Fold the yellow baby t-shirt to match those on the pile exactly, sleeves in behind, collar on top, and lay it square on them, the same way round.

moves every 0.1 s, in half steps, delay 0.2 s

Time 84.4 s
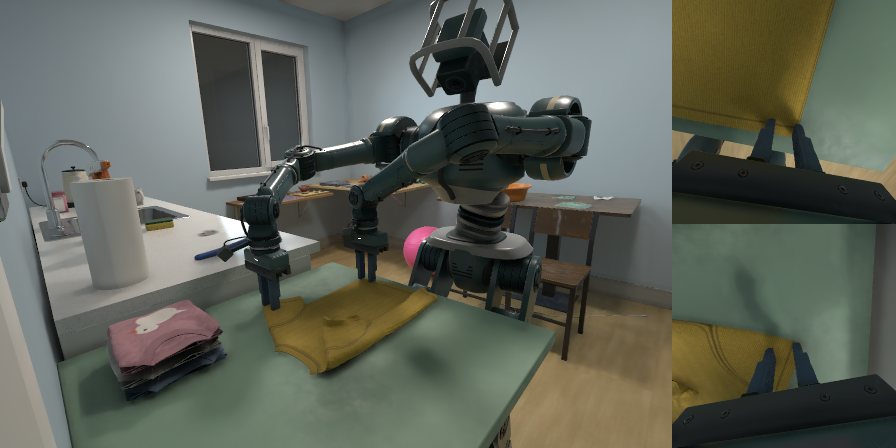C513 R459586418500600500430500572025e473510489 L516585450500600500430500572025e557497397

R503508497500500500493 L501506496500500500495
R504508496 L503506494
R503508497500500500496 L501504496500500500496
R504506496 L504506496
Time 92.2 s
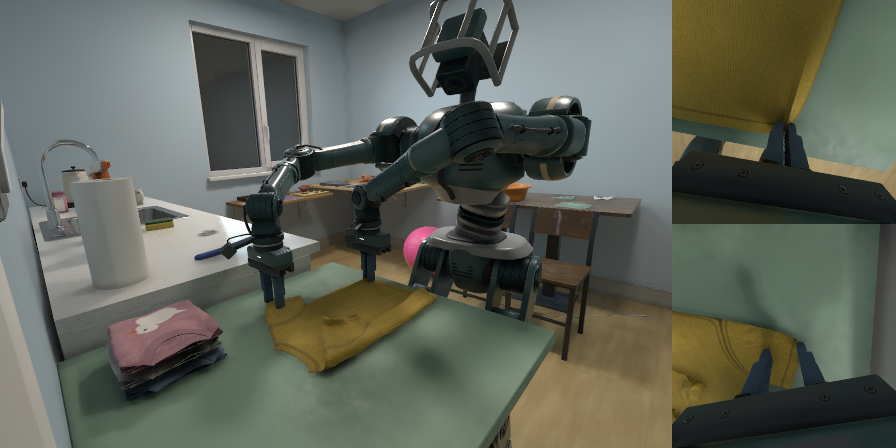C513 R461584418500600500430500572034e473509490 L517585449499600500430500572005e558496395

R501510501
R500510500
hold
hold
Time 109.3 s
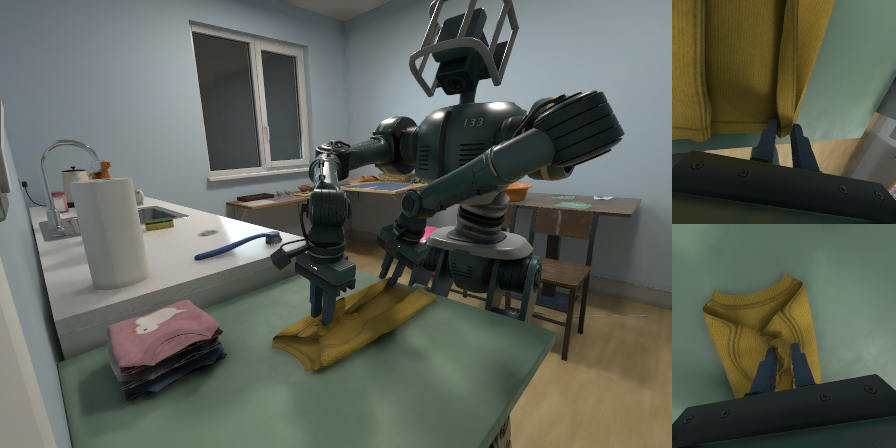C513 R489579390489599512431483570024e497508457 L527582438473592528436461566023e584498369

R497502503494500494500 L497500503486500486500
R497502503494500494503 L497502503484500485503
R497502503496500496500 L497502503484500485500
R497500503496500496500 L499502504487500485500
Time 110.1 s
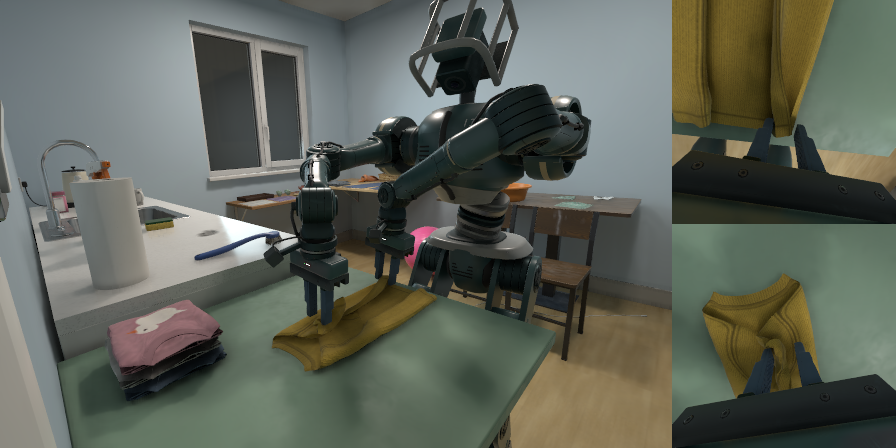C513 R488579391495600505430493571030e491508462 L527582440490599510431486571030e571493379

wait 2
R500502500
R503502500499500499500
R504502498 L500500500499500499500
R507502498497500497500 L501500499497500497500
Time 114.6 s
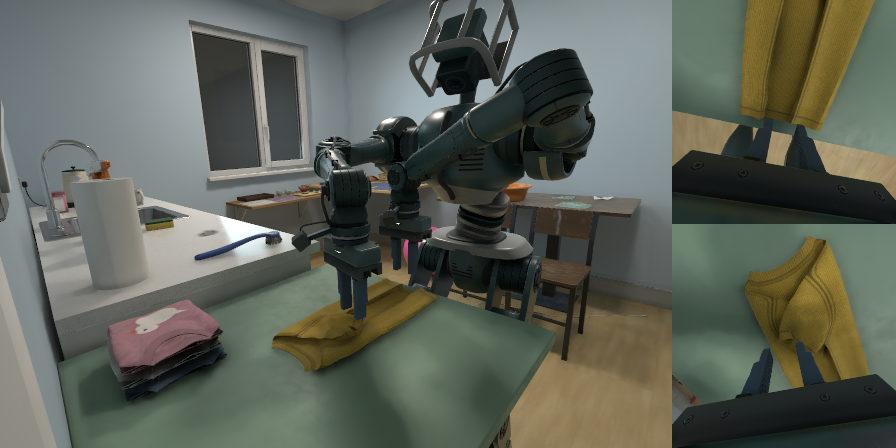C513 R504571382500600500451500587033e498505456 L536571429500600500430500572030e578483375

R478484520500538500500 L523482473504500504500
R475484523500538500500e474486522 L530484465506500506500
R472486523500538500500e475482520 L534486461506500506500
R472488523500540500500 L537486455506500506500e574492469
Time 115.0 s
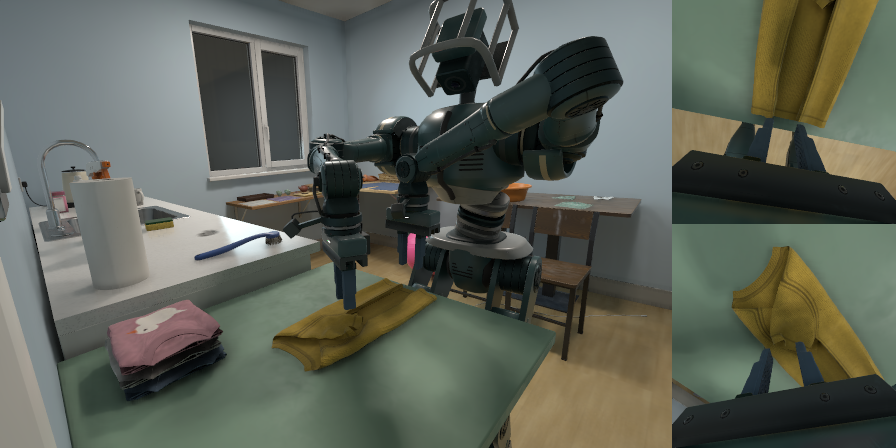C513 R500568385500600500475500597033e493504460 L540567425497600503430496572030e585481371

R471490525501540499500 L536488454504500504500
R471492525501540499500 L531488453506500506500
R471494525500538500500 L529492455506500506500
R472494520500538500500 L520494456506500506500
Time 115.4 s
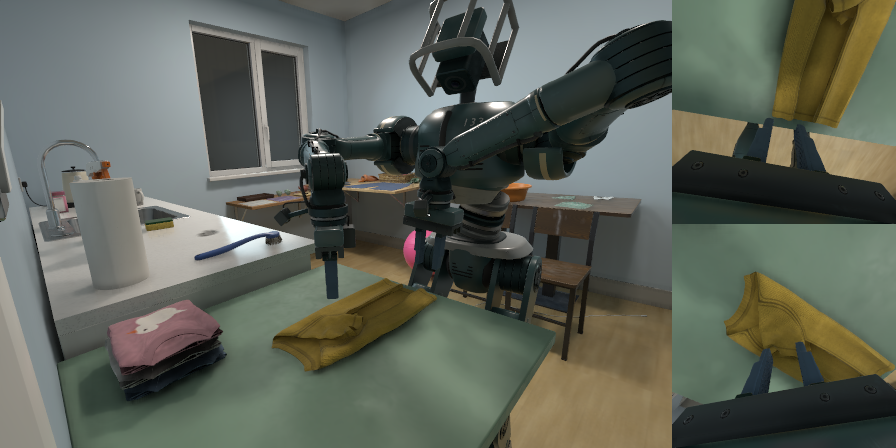C513 R494565390500600500504500600033e488500465 L547564416493600507431490571030e601479364

R472494518500538500500 L512496459504500504500
R475496515500540500500 L499496463504500504500
R476498513501540501500 L491498466504500504500
R478500512501538501500 L484500468
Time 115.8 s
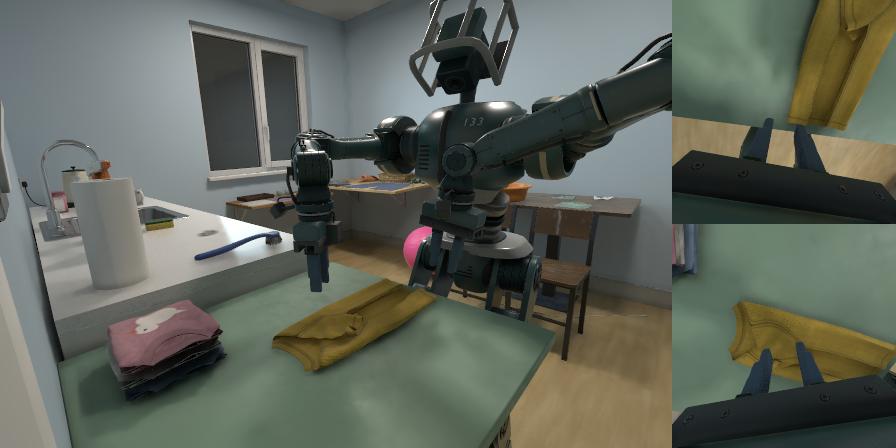C513 R488564395500600500531500595033e484500470 L552563407489599511431484571030e615481360

R478502509500538500500 L479500464501500501500
R478502509500538500500 L475500462503500503500
R478502509500540500500 L472500460503500503500e501506499
R479502508500540500500e496494507 L471502458503500503500e494502500
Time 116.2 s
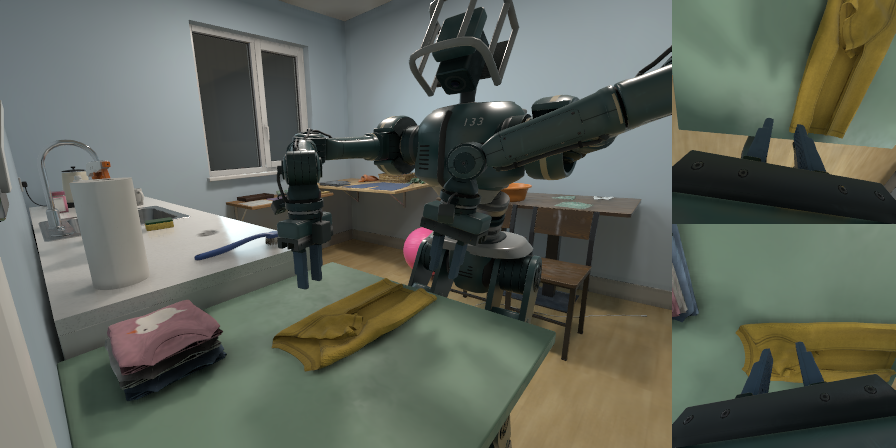C513 R484564397500600500556500583033e482500472 L549563400487598513432481571030e619483359

R480502506501540499500 L469502457
R480500506500540500500 L466502457503500503500
R482504507500538500500 L466502457
R482504507500538500500 L467502460503500503500
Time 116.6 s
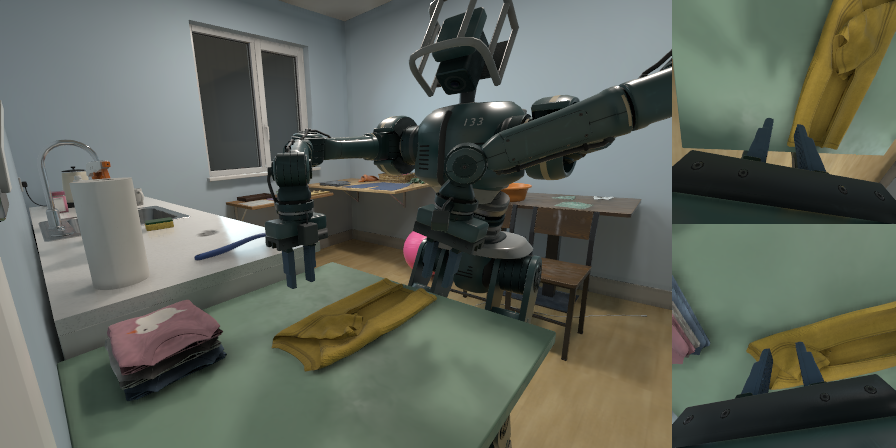C513 R479564399500600500578500563033e481499473 L543563391485598515432479570030e618484359

R480504506500540500500 L467502463
R482502505500540500500 L465502464503500503500
R485504505500538500500 L467502465
R485504505500538500500 L470502471
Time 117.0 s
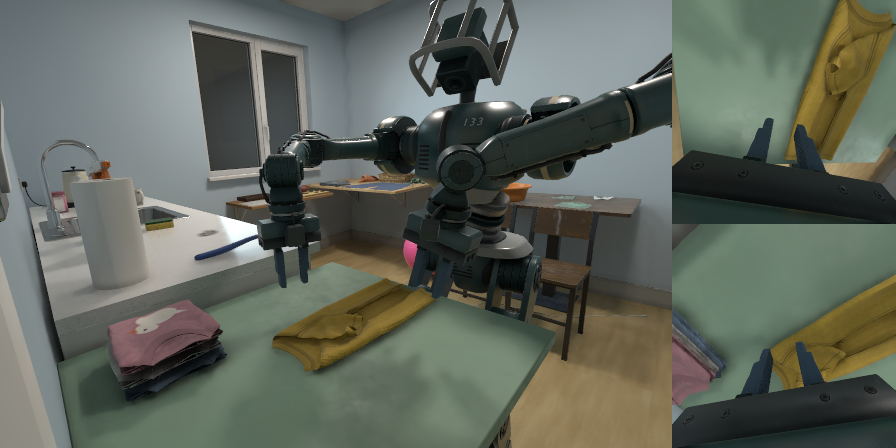C513 R475565400500600500592500538033e480500475 L536563382484597517432476570030e615487359

R486504503500538500500e499498501 L470502474
R486504503500540500500e499498501 L468504478497500500500
R489504503501538499500e499500501 L467506480496498499500
R490506504500538494500e497504503 L466510481496500496500
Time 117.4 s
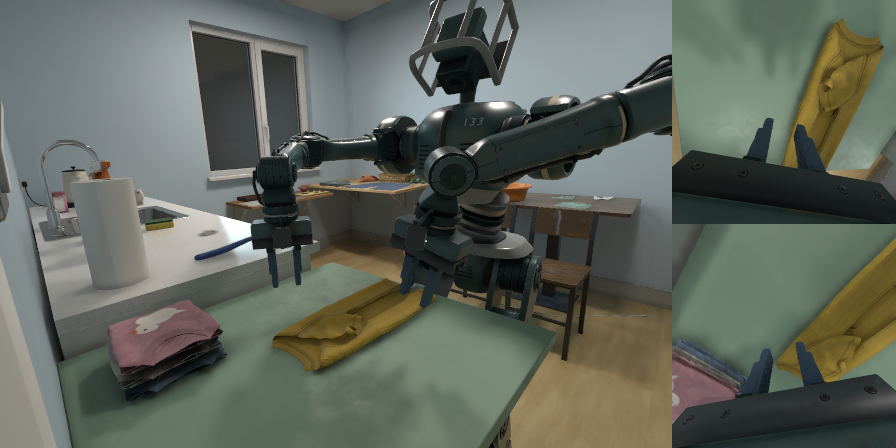C513 R472566401500600500599500511033e480501476 L529564376483597518433475570030e610489359

R492504500496536490500e495504509 L463510484494500494500
R493506499494534486500 L460512487494500494500
R493508499491534483500 L457512490496500496500
R494510497491534483500 L454512490496500496500
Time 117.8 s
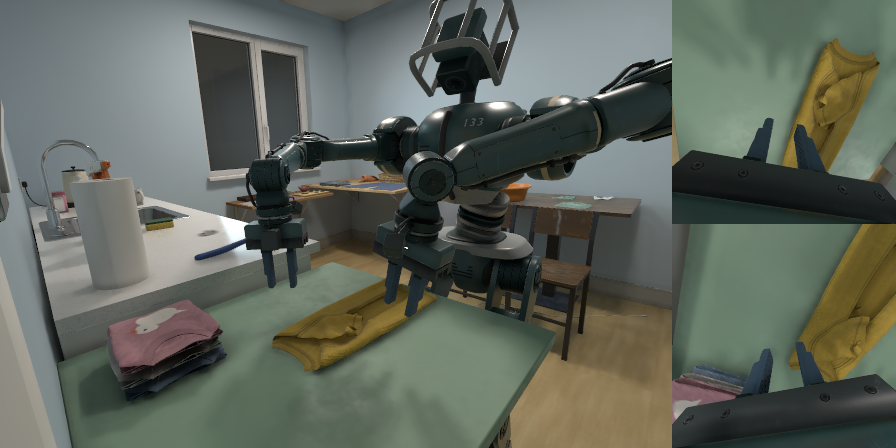C513 R470567402503600498599496484033e479501476 L522566372486598515432479570030e602490361

R496510499491534483500 L453514494496500496500
R497510497493532482500 L455514495496500496500
R496510496493530485500 L456514497494500497500
R496510496494526486500 L459514500494500497500
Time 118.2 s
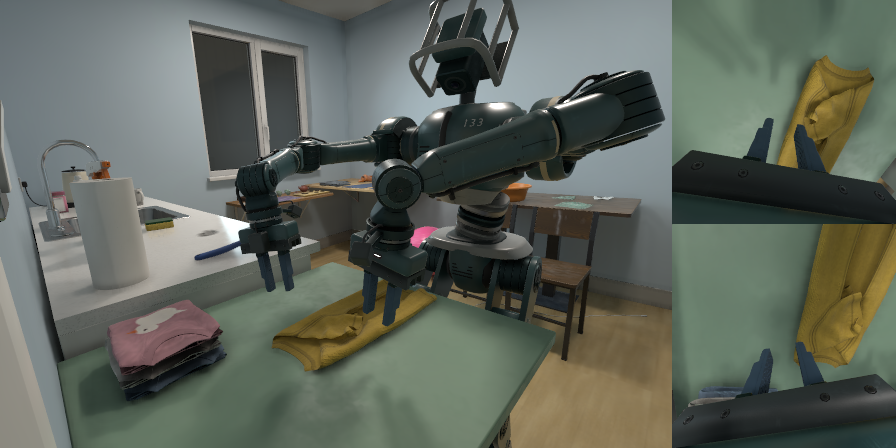C513 R469569401514599490590483461033e477504480 L513568370489599512431484571030e591493365

R497510497493524487500 L463512501496498496500
R497508497494522489500 L466512501
R498508496496520490500 L469510501496500499500
R498506496496516490500 L476510502
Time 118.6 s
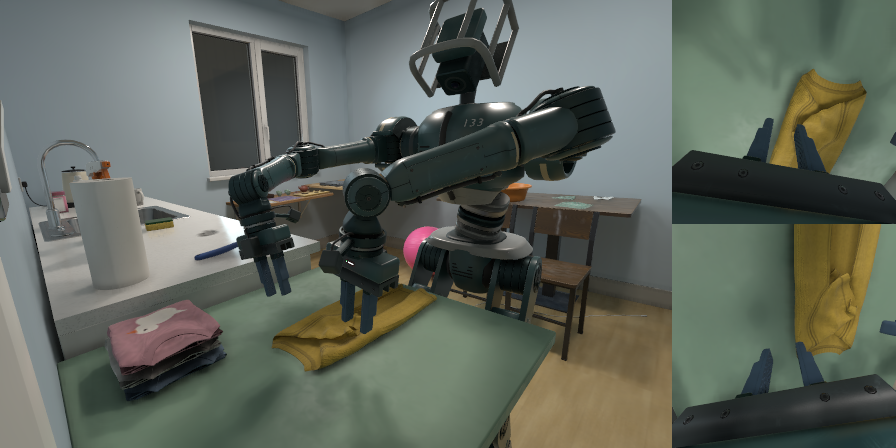C513 R468571401522596482578472445033e476508483 L504571370492599509431488571030e581496370

R499504499496514493500 L479508502499500499500
R499504499497512494500 L483506500499500499500
R499504499498508496500 L484504502
R499504499498506496500 L492504500
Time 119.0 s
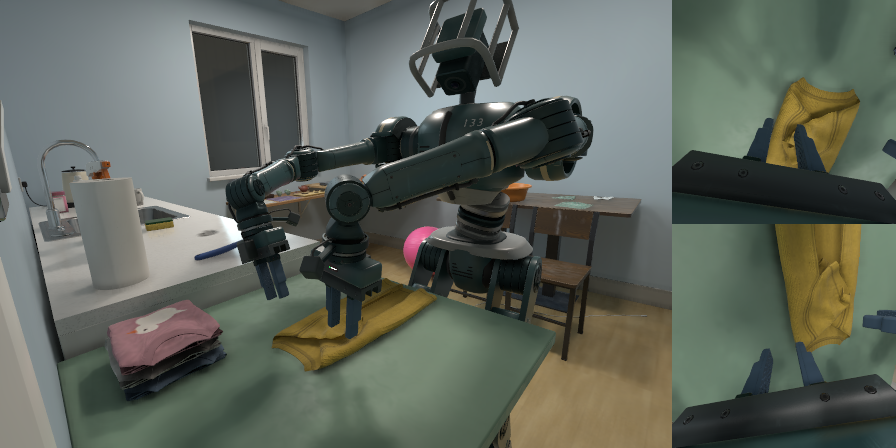C513 R467572400525594476569465436033e475510485 L499573370493600507430490571030e575499375

L494502500
hold
hold
hold
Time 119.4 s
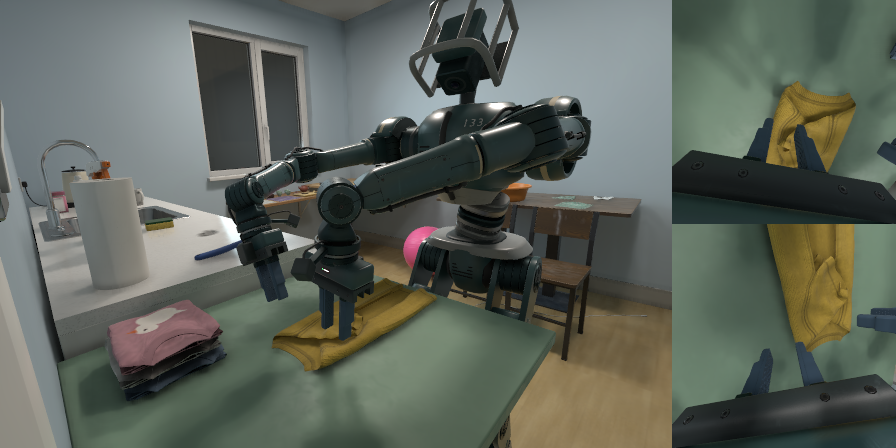C513 R467573400527593473565463433033e475511486 L496574370494600506431491571030e572500377

L500502500499500499504
L500504500
L499508501
L497510500499500499500
L497512500497500497500
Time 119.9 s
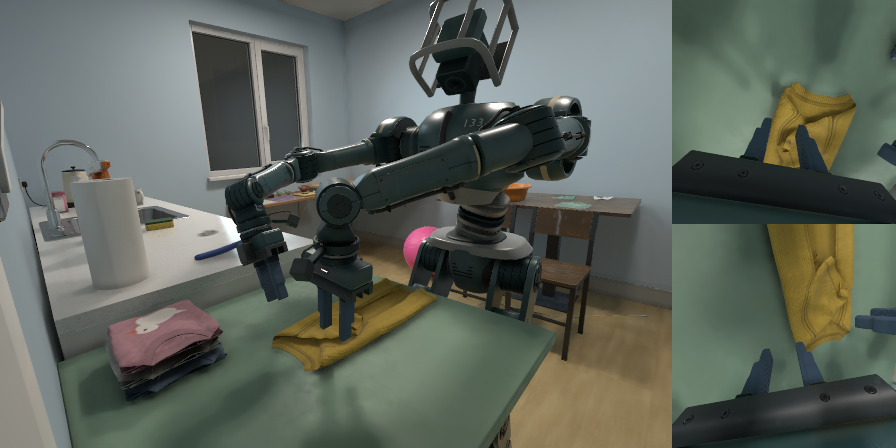C513 R467573400526593473565463434033e475511486 L496574370494600506431492571034e572500378

L497510500
L499512501499500499500
L497512500499500499500
L497512500497500497500
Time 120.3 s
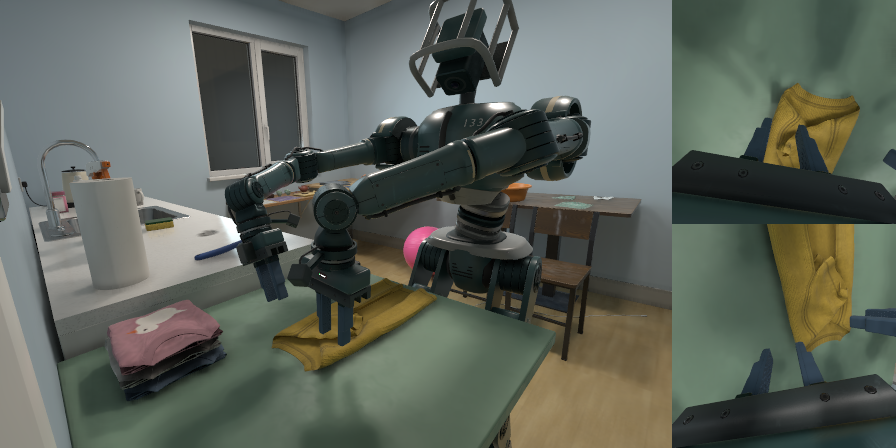C513 R467573400526593473565463434033e475511486 L496576370495600504430494572034e570502379

L500512500
L500512500497500497500
L500512500
L500512500
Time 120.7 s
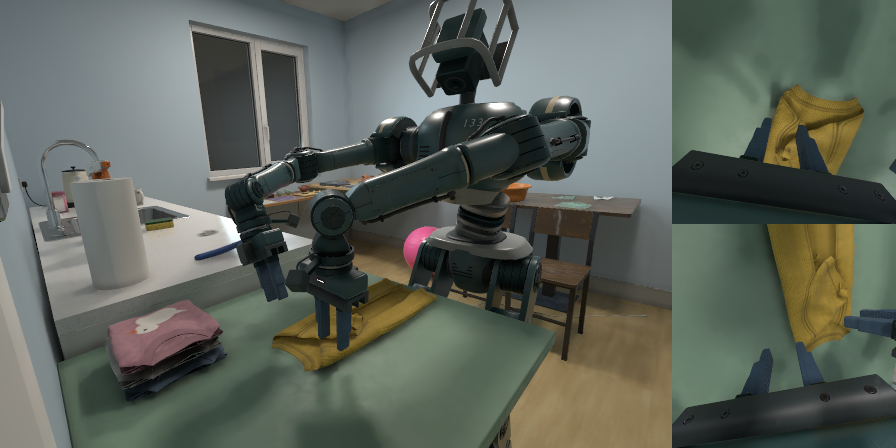C513 R467573400526593473565463434033e475511486 L495579370497600503430496572034e569503380

L500512500
L500512500
L500512500
L500512497
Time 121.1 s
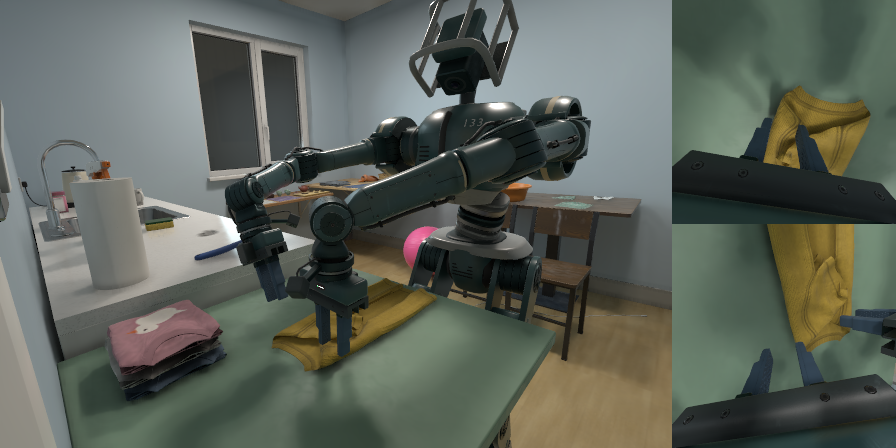C513 R467573400526593473565463434033e475511486 L495581370498600502430497572034e568505381

L499512499
L500510500
L500508500
L500506500
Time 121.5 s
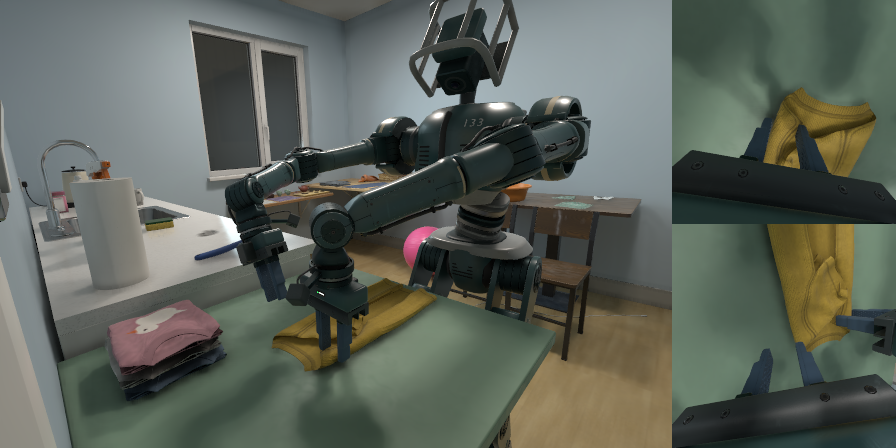C513 R467573400526593473565463434033e475511486 L495584370498600502430497572034e567507382

hold
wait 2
L500504500
hold
L500504500
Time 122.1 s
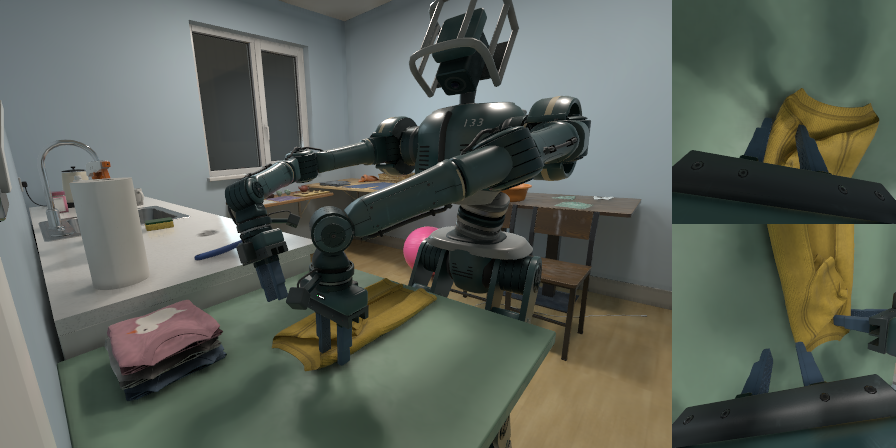C513 R467573400526593473565463434033e475511486 L495585370498600502430497572034e567507382

hold
L500506500
L500506500501500499496
hold
L501506499
L501506499499500499500
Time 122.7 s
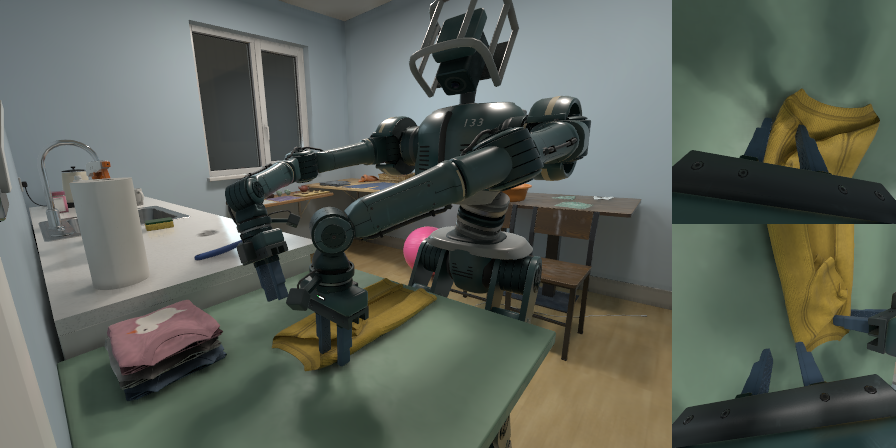C513 R467573400526593473565463434033e475511486 L495585370498600503430496572033e567508383

L501506499
hold
hold
hold
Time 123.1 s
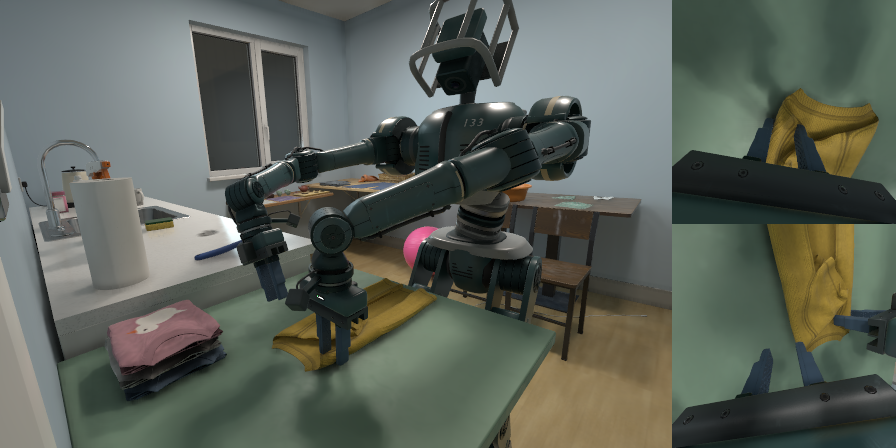C513 R467573400526593473565463434033e475511486 L495585370498600503430497572031e567508383

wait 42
L501508499499500499496
L503508497
L503506497499500499492
L504506496
L506506497
hold
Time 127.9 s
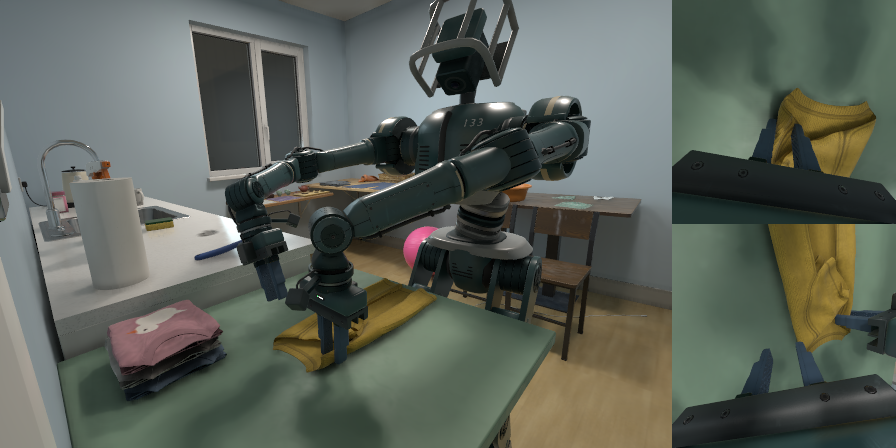C513 R467573400526593473565463434033e475511486 L495585370498600503431497572023e567508383

L503508497500500500496
L503506497
L504506496499500499497
L504508496
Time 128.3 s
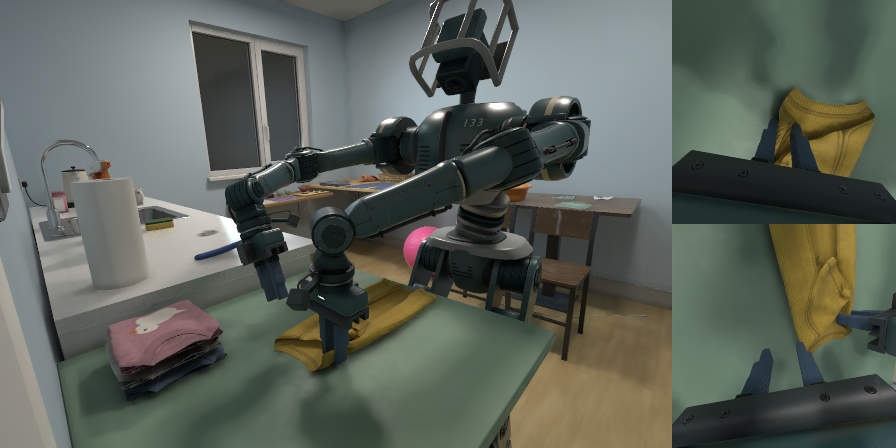C513 R467573400526593473565463434033e475511486 L496585370497600503431496572019e567508382

L503508497499500499497
L503506497
L504506496501500499496
hold
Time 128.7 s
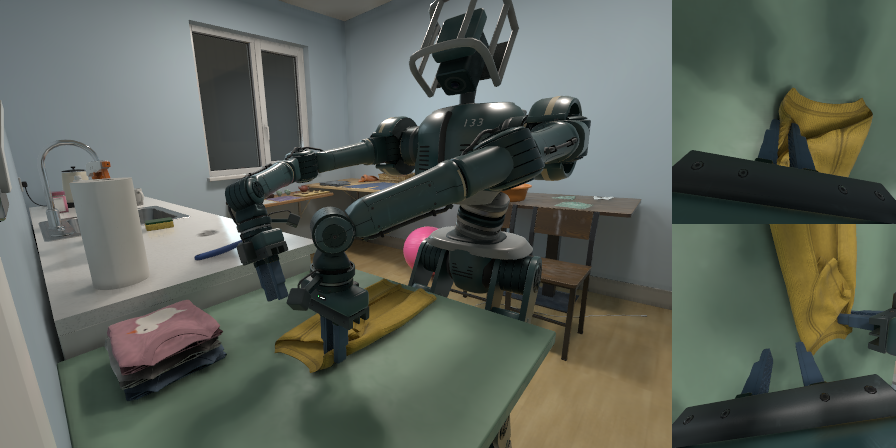C513 R467573400526593473565463434033e475511486 L496585370497600502431497572014e567508382

L504508496499500499495
L506508494499500499495
hold
L506506497
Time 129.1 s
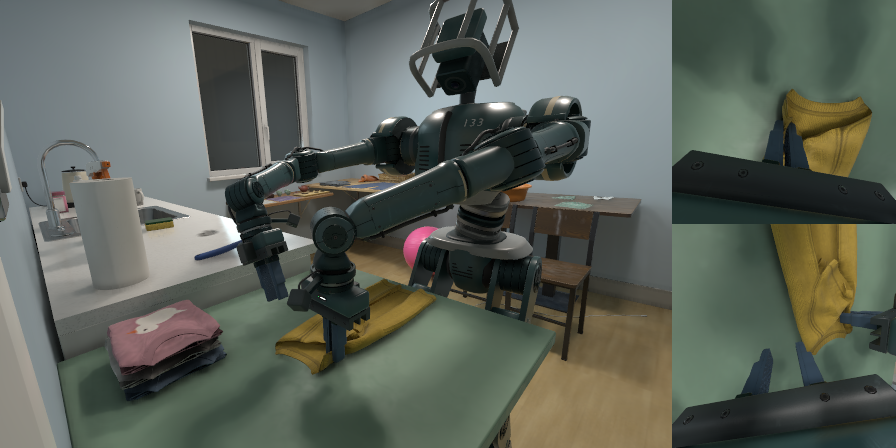C513 R467573400526593473565463434033e475511486 L496585369498600502431497572005e568508382

hold
hold
hold
hold
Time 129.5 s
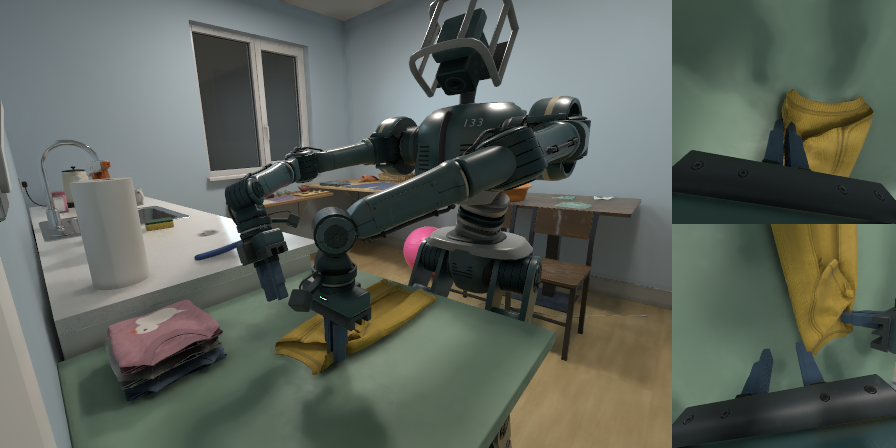C513 R467573400526593473565463434033e475511486 L496585369498600503431496572005e568507381

R501500499500500500503 L501504499500500500500
R503500497501500501500 L501502499503500503500
R506500494503500503500 L501500499506498506500
R505502491504502504500e505488489 L501500499509498508500
R507502490506502506500 L501498499513500512500
R508502488506500506500 L500498500516500515500
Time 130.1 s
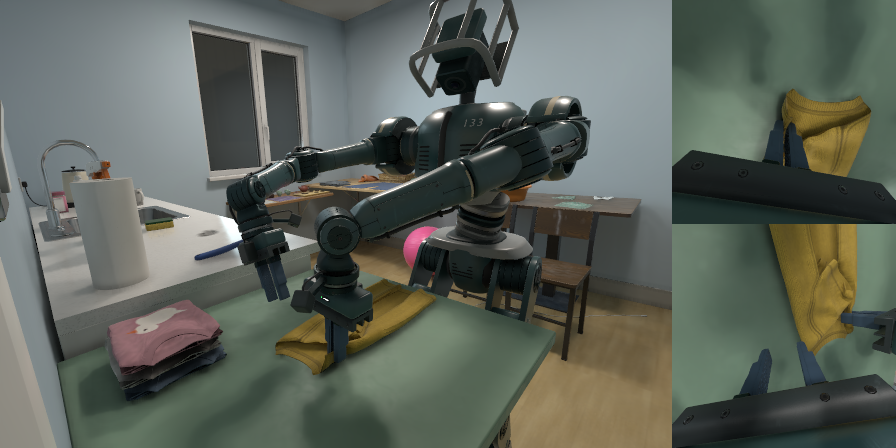C513 R468573399525593475565464433036e475511485 L496585369495600505430493571004e569507380

R512502487507500507500 L501496499517500517500
R512502487506500508500 L499496499517500519500
R512500487506500508500 L497496500517500519500
R510502487507500507500 L499496501519500518500
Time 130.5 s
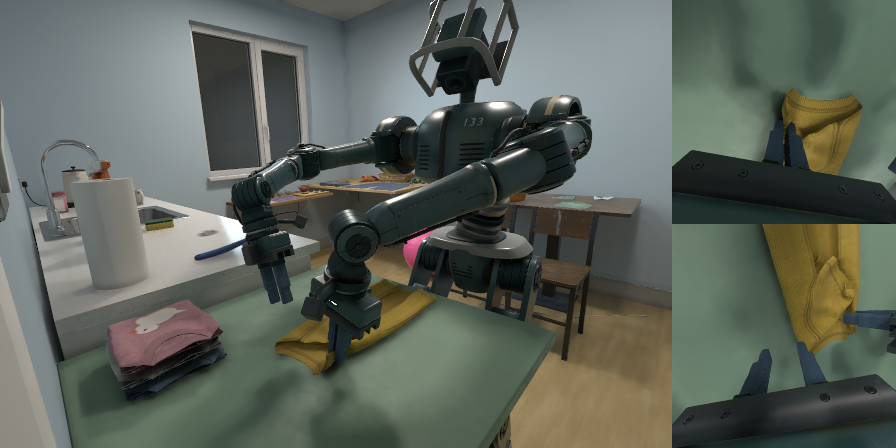C513 R470573397521595479566470431036e477509481 L497584369484597517432477570004e575508375

R510502487509500508500 L499496501519500518500
R510504487509500508500 L500498500519500518500
R512504487507500507500 L500498500519500518500
R511504488507500507500 L497496500519500518500
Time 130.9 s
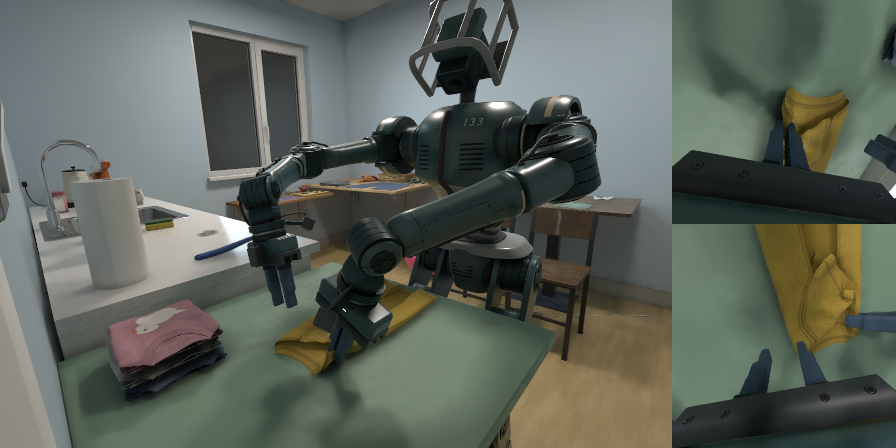C513 R472573394515598484568478430036e480507476 L496584369472591529436459566004e581511371

R511504488507500507500 L497498500519500518500
R510506487507500507500 L499498501519500518500
R512508487507500507500 L500498500519500518500
R511508488507500507500 L499498501517500519500
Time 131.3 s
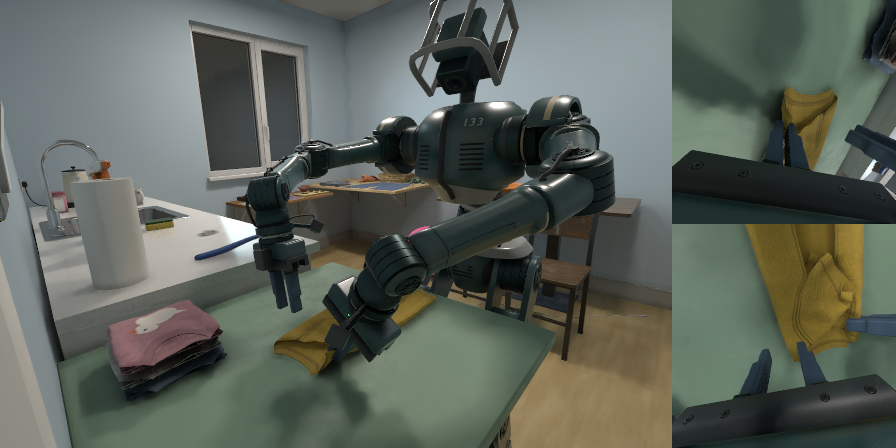C513 R474574391510599489569485429036e483507471 L496583369461582541442443559004e586516369

R511510488507500507500 L499498501517500519500
R511510488507500507500 L499496501517500517500
R510508490506500506500 L499498501514500514500
R505506491504500504500 L500500500512500511500
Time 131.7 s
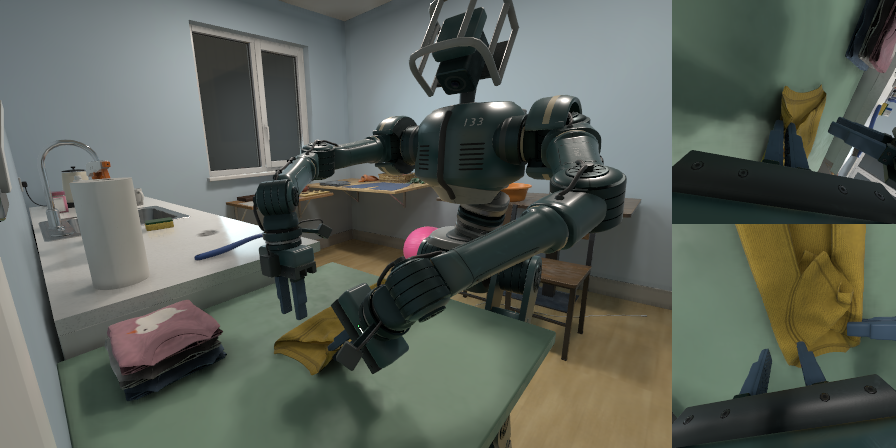C513 R477576389505600494569492428036e488507465 L496583370450570551451429551004e590522368

R503506494503500503500 L500500500509500508500
L499500501506500506500
hold
R500500500
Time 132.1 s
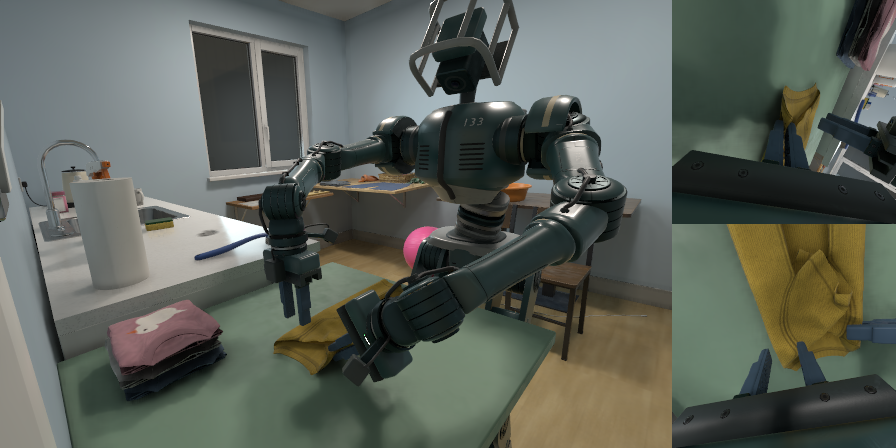C513 R478577387503600497569496428036e492508461 L496583370446563556456422545004e591526369

hold
hold
R500502500
R500504500
R499506499
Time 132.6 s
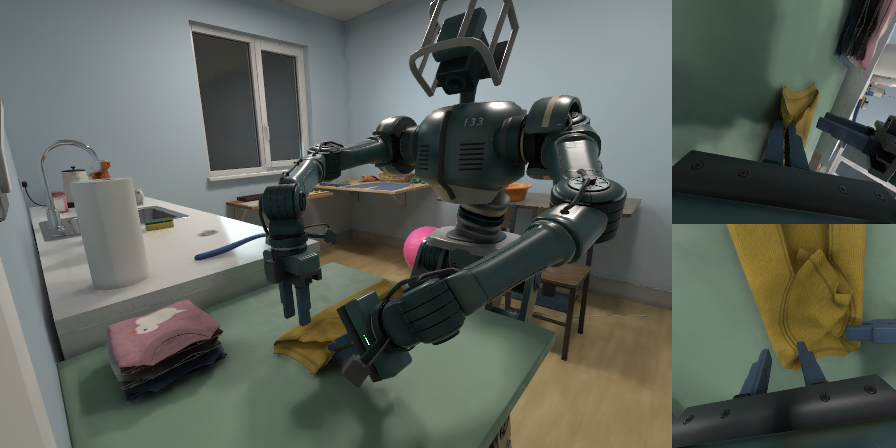C513 R478577387503600497569496428036e492508461 L496583370445562556457421544004e591526370

R499510499501500501500
R499512499
R499512499
R497512500
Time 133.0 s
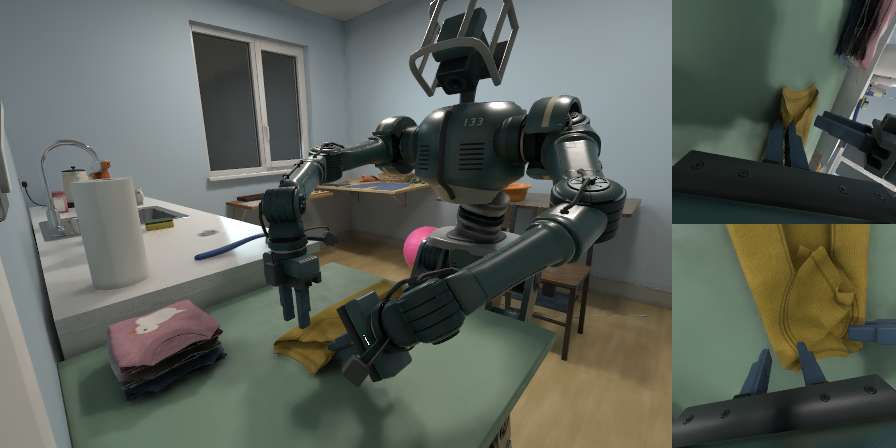C513 R478579387502600498569497428036e493509460 L496583370445562556457421544004e591526370

R499512499
R500512500
R500512500
R500512500
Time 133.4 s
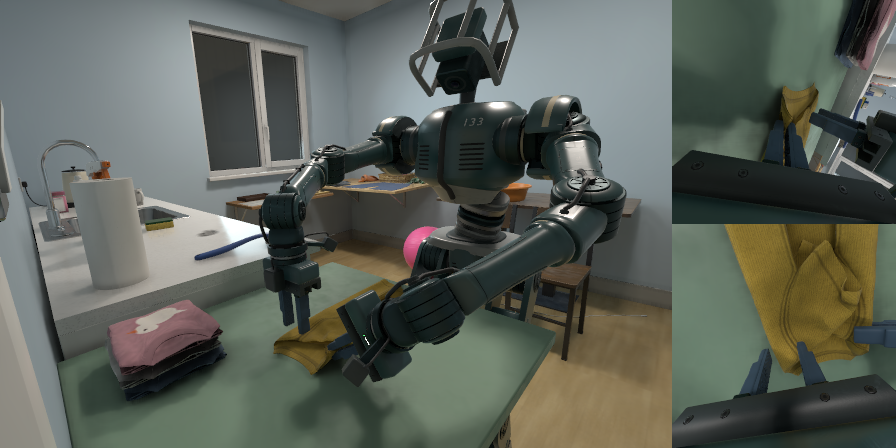C513 R477581387502600498569497428036e494511460 L496583370445562556457421544004e591526370

R500512500
R500512500
R500510500
R500508500
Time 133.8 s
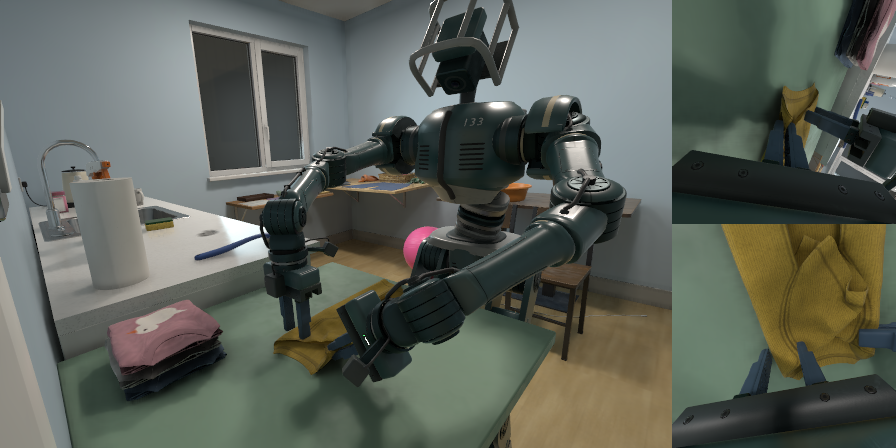C513 R477584387502600498569497428036e495512459 L496583370445562556457421544004e591526370

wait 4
R500502500
R500504500
hold
R500504500
hold
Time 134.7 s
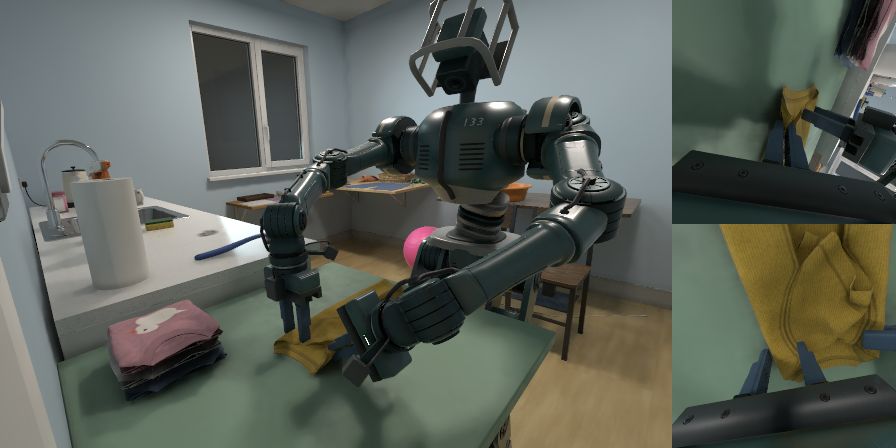C513 R477585387502600498569497428036e496513459 L496583370445562556457421544004e591526370

R500506500
R500506500500500500496
hold
R499506501
hold
R497506503501500501496
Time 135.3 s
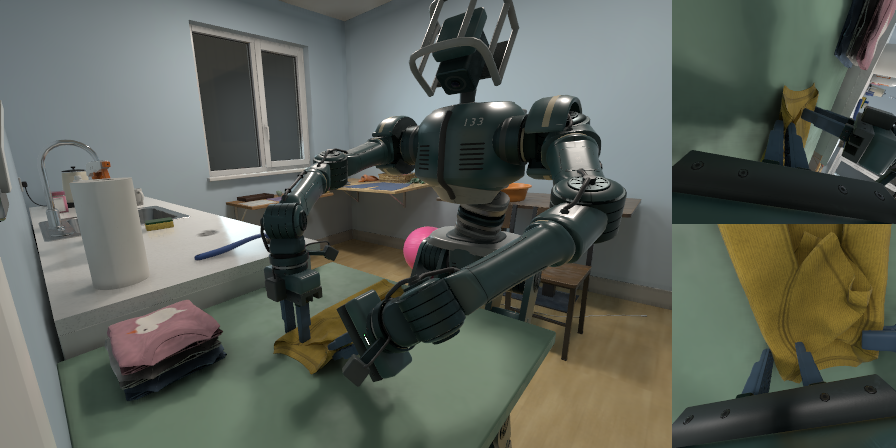C513 R478585387502600497570497428032e496513459 L496583370445562556457421544004e591526370

hold
hold
hold
R497506503500502500496
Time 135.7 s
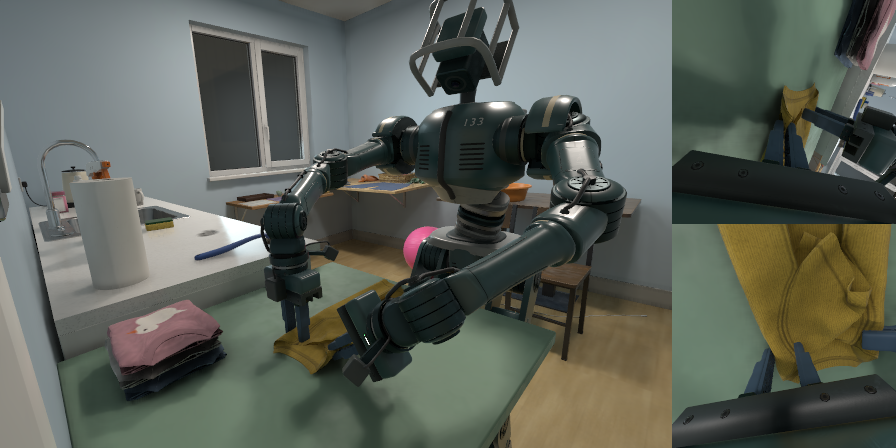C513 R478585387502600497570497428029e496513459 L496583370445562556457421544004e591526370

hold
R497506503501500501497
hold
hold
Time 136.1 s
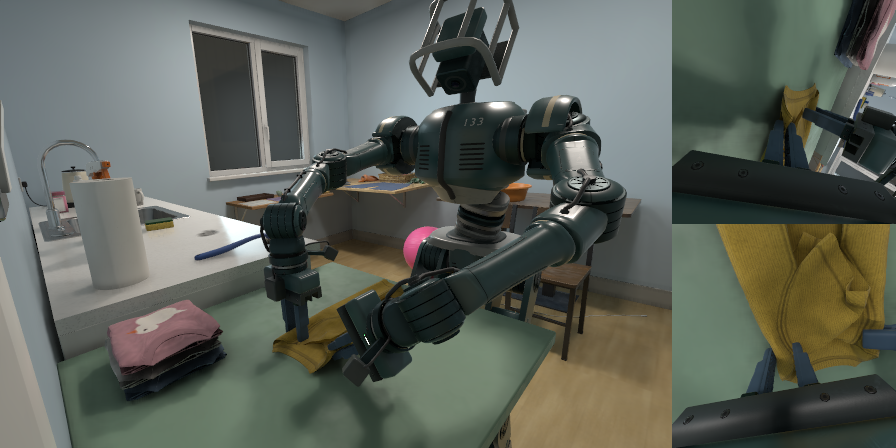C513 R477585387502600497569496428022e495513459 L496583370445562556457421544004e591526370

hold
R499506501501500499497
hold
R499506501501500501497
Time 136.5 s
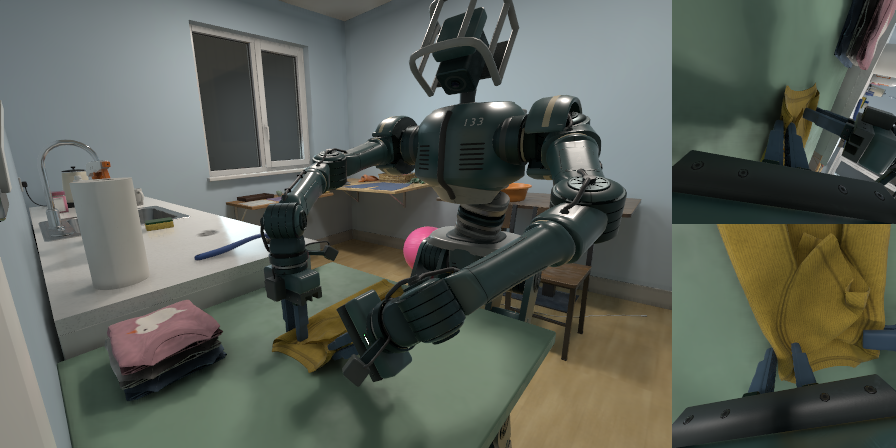C513 R477585387502600497569497428019e495513459 L496583370445562556457421544004e591526370

hold
R497508503501500501497
hold
R499506504500500500497
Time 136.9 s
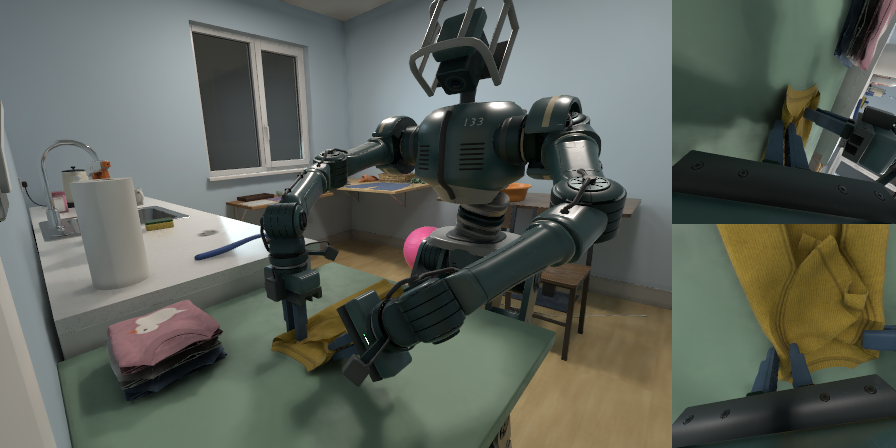C513 R477585387502600497570497428014e496513459 L496583370445562556457421544004e591526370

hold
R497506503500502500494
R497506503503500500494
R497506503503500500500
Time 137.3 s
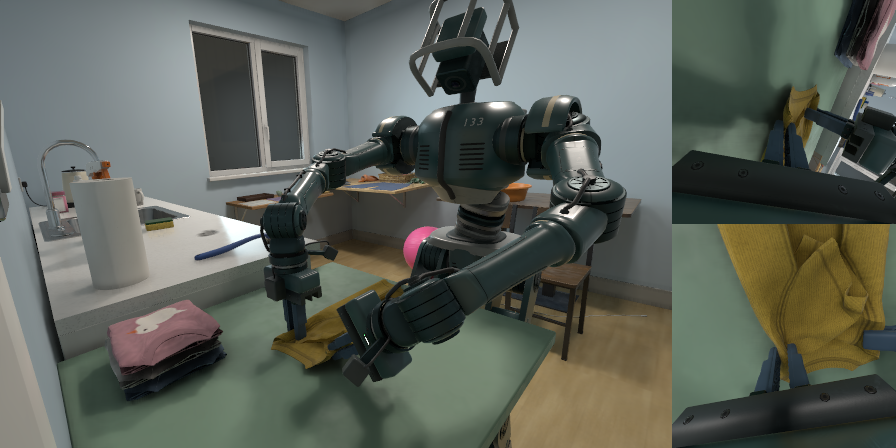C513 R477585387502600497570496428008e495513460 L496583370445562556457421544004e591526370

hold
hold
R499508501500500500490
R499506501
hold
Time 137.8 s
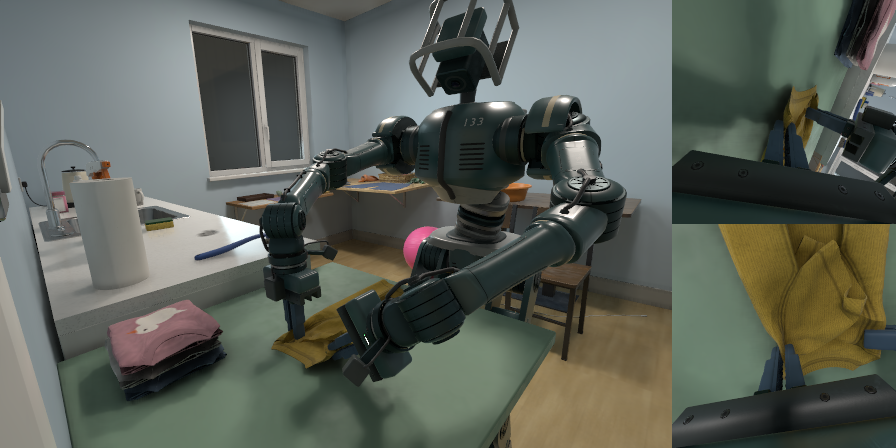C513 R477585387502600498570497428006e495513459 L496583370445562556457421544004e591526370

hold
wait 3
R499504501497500497500
R499500501494500494500
R499498501487500488500
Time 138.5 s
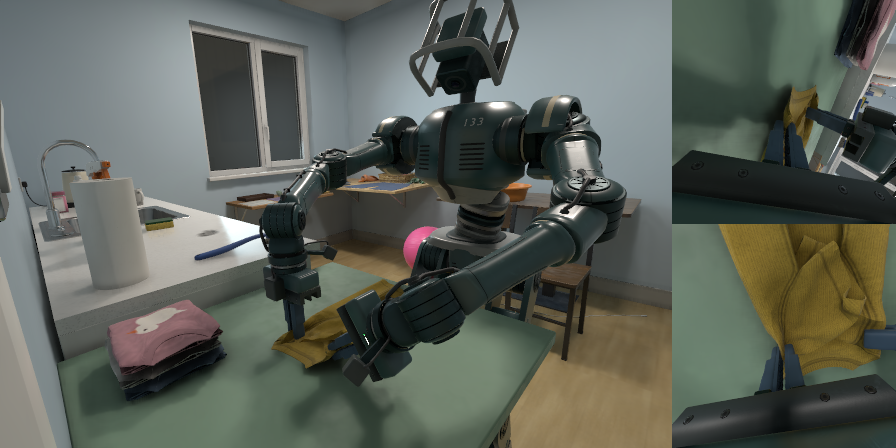C513 R477585387502600497570496428005e495513459 L496583370445562556457421544004e591526370

R499496501480500481500
R499494501474500475500
R500492500474500472500
R501492499472500471500
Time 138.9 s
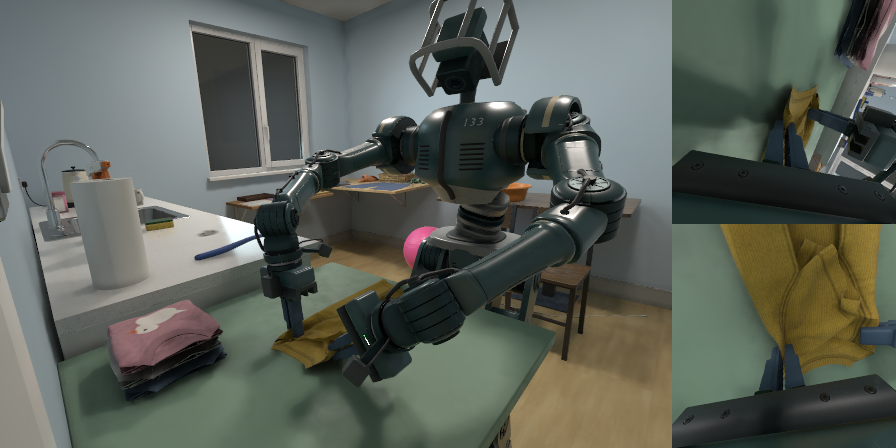C513 R477585387510599489569484429005e489514465 L496583370445562556457421544004e591526370

R501494499471500472500
R500496500471500472500
R500496500473500474500
R499496499473500474500
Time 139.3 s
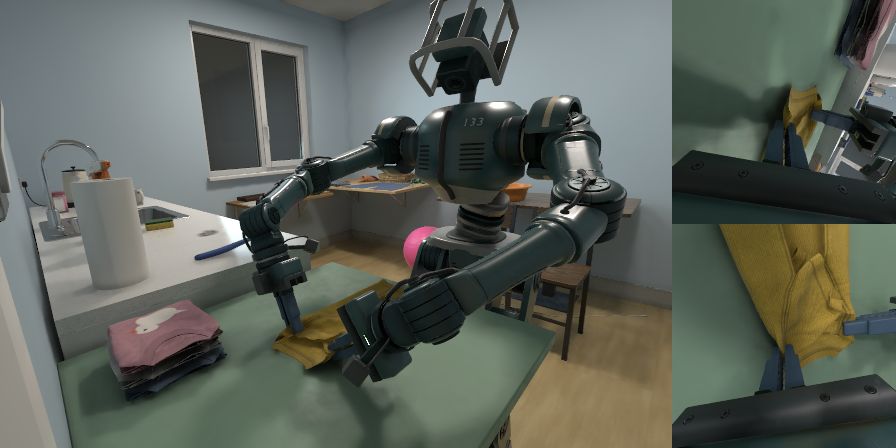C513 R477584387529591470563458435005e483519474 L496583370445562556457421544004e591526369

R499494499473500474500
R497496500473500474500
R500498500475500477500
R500500500483500483500
